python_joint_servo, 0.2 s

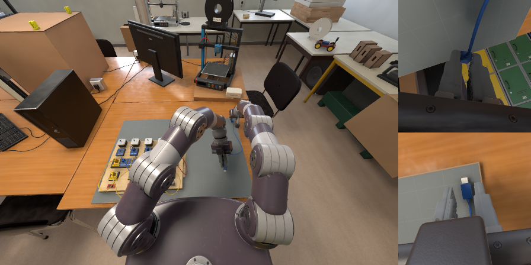R joints 8 54 38 30 8 30 -14, 697 -267 58, 48 0 -88, -1 -100 0, 27. L joints -37 54 7 77 -149 -69 -4, 327 -145 99, -58 -18 -79, -26 -89 39, 14. Torso joints 623. Base. Camera 19 -4 763, 62 -2 -79, -3 -100 0
right.servo_j([0.145, 0.938, 0.669, 0.523, 0.141, 0.519, -0.243])
right.gripper.move(0.027)
left.servo_j([-0.640, 0.949, 0.116, 1.343, -2.593, -1.211, -0.077])
left.gripper.move(0.014)
torso.move(0.623)
base.move(0.000, 0.000, 0.000)

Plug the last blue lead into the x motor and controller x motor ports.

right.servo_j([0.151, 0.863, 0.795, 0.545, 0.251, 0.359, -0.363])
left.gripper.move(0.000)
